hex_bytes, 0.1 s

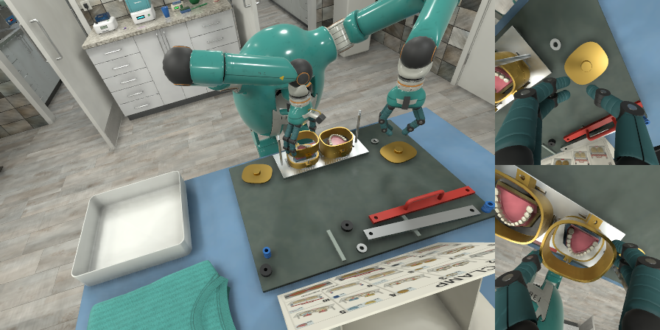R 73 581 671, 0 100 0, -70 0 -72, 99, tips 0 -59 146, 12 57 147, -12 58 147. L 352 566 642, 0 100 0, 92 0 -39, 23, tips 0 22 144, 12 -19 145, -12 -18 145. Base. Camera 686, -13 70 71, 98 18 0

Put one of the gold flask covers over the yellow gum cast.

80080080080080080054980080080080080080080080080082E83785D80F7F8816BF8800800800800800800800800800800800800
